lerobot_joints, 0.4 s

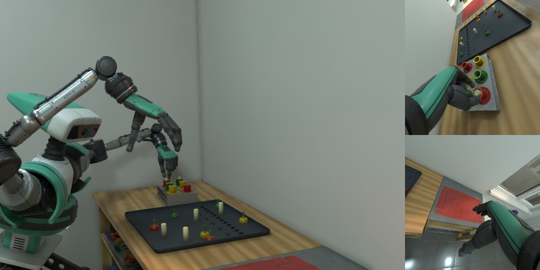R joints 22 119 34 92 114 -88 17, 458 -381 392, 0 0 -100, 100 0 0, 96, tips 15 -12 123, 21 106 124, 4 106 125, -13 107 122, -28 104 102. L joints 107 87 -78 53 120 -98 -83, 435 625 99, 0 0 -100, -58 82 -1, 13, tips 15 -28 124, 15 -67 126, 7 -44 71, -10 -41 63, -21 -40 57. Torso joints 130. Base. Camera 551 -1578 579, 3 99 -13, 100 -3 -3
{"right_j1.pos": 22.1, "right_j2.pos": 119.0, "right_j3.pos": 34.0, "right_j4.pos": 91.7, "right_j5.pos": 114.4, "right_j6.pos": -88.5, "right_j7.pos": 17.3, "right_grip.pos": 100, "right_thumb_x.pos": 14.9, "right_thumb_y.pos": -12.0, "right_thumb_z.pos": 123.1, "right_index_x.pos": 21.1, "right_index_y.pos": 105.6, "right_index_z.pos": 124.2, "right_middle_x.pos": 4.0, "right_middle_y.pos": 106.3, "right_middle_z.pos": 125.3, "right_ring_x.pos": -12.5, "right_ring_y.pos": 106.7, "right_ring_z.pos": 121.6, "right_little_x.pos": -28.1, "right_little_y.pos": 104.4, "right_little_z.pos": 102.2, "left_j1.pos": 107.0, "left_j2.pos": 86.7, "left_j3.pos": -77.7, "left_j4.pos": 52.7, "left_j5.pos": 119.8, "left_j6.pos": -97.7, "left_j7.pos": -83.2, "left_grip.pos": 14, "left_thumb_x.pos": 14.5, "left_thumb_y.pos": -27.6, "left_thumb_z.pos": 124.4, "left_index_x.pos": 14.6, "left_index_y.pos": -67.1, "left_index_z.pos": 125.8, "left_middle_x.pos": 6.7, "left_middle_y.pos": -44.1, "left_middle_z.pos": 70.8, "left_ring_x.pos": -9.7, "left_ring_y.pos": -41.0, "left_ring_z.pos": 62.9, "left_little_x.pos": -21.4, "left_little_y.pos": -40.1, "left_little_z.pos": 57.3, "t1.pos": 130.3, "forward.pos": 0.0, "left.pos": 0.0, "turn_left.pos": 0.0}

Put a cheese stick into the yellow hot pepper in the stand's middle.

{"right_j1.pos": 22.0, "right_j2.pos": 119.0, "right_j3.pos": 34.0, "right_j4.pos": 91.7, "right_j5.pos": 114.4, "right_j6.pos": -88.5, "right_j7.pos": 17.3, "right_grip.pos": 100, "right_thumb_x.pos": 14.9, "right_thumb_y.pos": -12.0, "right_thumb_z.pos": 123.1, "right_index_x.pos": 21.1, "right_index_y.pos": 105.6, "right_index_z.pos": 124.3, "right_middle_x.pos": 3.9, "right_middle_y.pos": 106.3, "right_middle_z.pos": 125.3, "right_ring_x.pos": -12.6, "right_ring_y.pos": 106.7, "right_ring_z.pos": 121.6, "right_little_x.pos": -28.2, "right_little_y.pos": 104.3, "right_little_z.pos": 102.2, "left_j1.pos": 106.8, "left_j2.pos": 85.3, "left_j3.pos": -75.6, "left_j4.pos": 62.7, "left_j5.pos": 119.5, "left_j6.pos": -93.4, "left_j7.pos": -72.7, "left_grip.pos": 19, "left_thumb_x.pos": 14.5, "left_thumb_y.pos": -23.6, "left_thumb_z.pos": 124.4, "left_index_x.pos": 14.6, "left_index_y.pos": -70.1, "left_index_z.pos": 125.8, "left_middle_x.pos": 6.1, "left_middle_y.pos": -44.0, "left_middle_z.pos": 73.9, "left_ring_x.pos": -9.7, "left_ring_y.pos": -40.5, "left_ring_z.pos": 65.3, "left_little_x.pos": -21.5, "left_little_y.pos": -39.0, "left_little_z.pos": 59.4, "t1.pos": 130.3, "forward.pos": 0.0, "left.pos": 0.0, "turn_left.pos": 0.0}
